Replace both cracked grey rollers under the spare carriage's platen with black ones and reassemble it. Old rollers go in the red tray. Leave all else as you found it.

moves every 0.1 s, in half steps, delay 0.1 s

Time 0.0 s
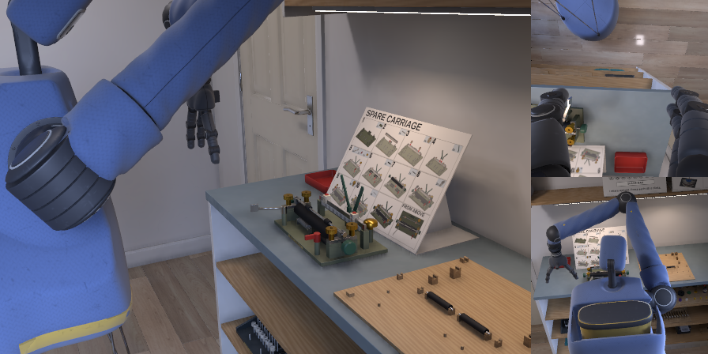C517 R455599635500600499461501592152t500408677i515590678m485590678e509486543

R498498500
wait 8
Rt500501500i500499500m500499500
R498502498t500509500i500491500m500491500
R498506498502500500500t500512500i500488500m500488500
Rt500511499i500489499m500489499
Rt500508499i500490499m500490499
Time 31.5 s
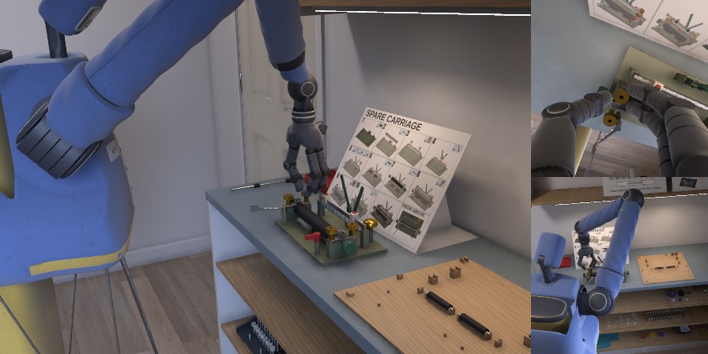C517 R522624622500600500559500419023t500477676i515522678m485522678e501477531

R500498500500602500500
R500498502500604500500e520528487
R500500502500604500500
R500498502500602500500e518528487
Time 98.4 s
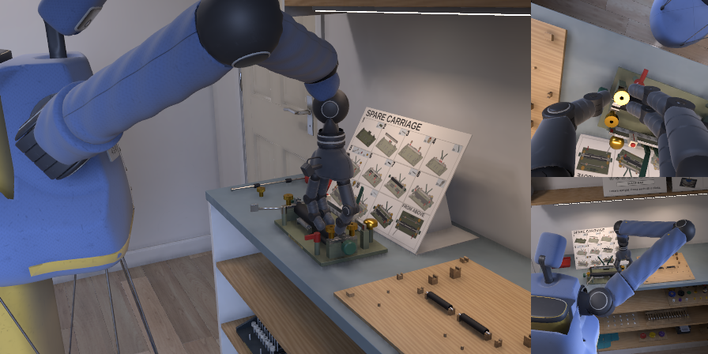C517 R533624557500600500454500589024t500476677i515523678m485522678e492509461

R494498501500602500500
R494498503500600500500e501512492
R494500503500600500500
R496500503500600500500t500506500i500495500m500496501e503516493
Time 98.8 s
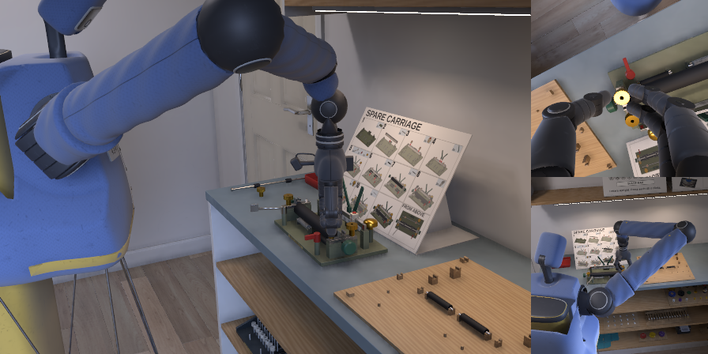C517 R533624557500600500525500597024t500476677i515523678m485522678e493511460

R496502503500598500500
R496502503500594500500i500494500m500496501e503514493
R496500503500562500500t500502499i500498499m500499499
R496498503500526500500t500505498i500497499m500498499
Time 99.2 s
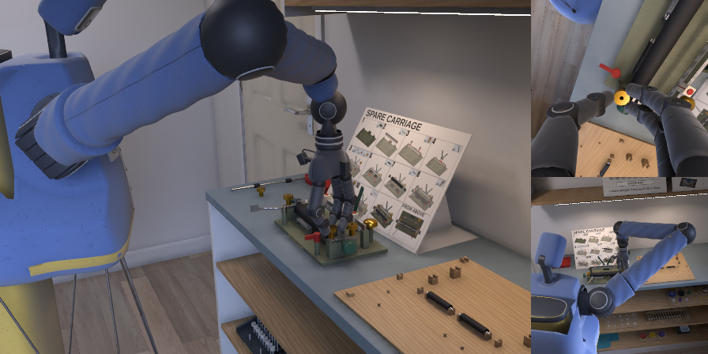C517 R532625558500600500574500567016t500480677i515518678m485519679e494513460

Rt500506497i500497498m500497498
R498498500t500505498
Ri500497499
hold
R498498502500482500500t500505498
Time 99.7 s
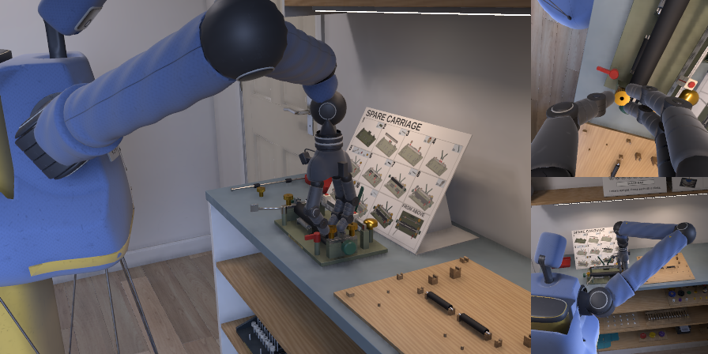C517 R532625558500600500577500563015t500481676i515519678m485518677e494513460

R498498500500446500500i500496499e497500496
R500498500500416500500
R500496500500402498500e494490499
R500496502500400498500t500505498i500495498
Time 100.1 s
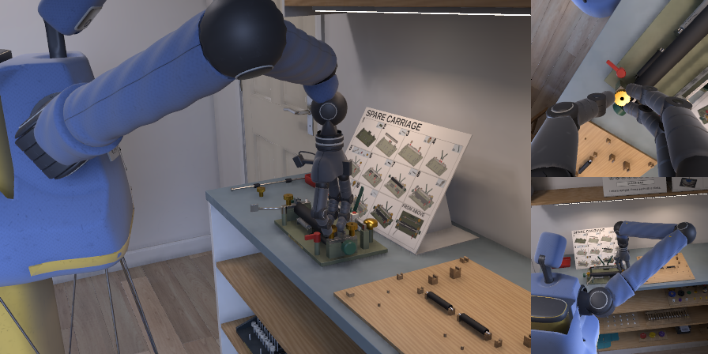C517 R533625557500600500545500590014t500482676i515519678m485518677e493512460

R500496502500398498500t500506498i500494498m500497499
R500498502498400500500e500496502
R500496502498398500500m500496499
R499496504500398500500e497488505
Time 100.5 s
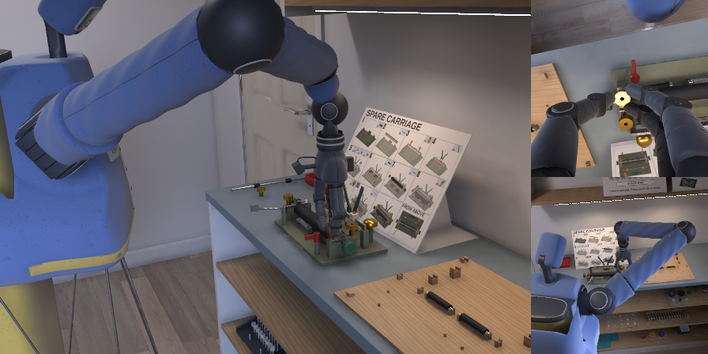C517 R533625557500600500474500596014t500482676i515519678m485518677e493511460

R499498504500400500500
R498496502500400498500e496490503
R498496502500398498500
R497496505500398498500e499494504
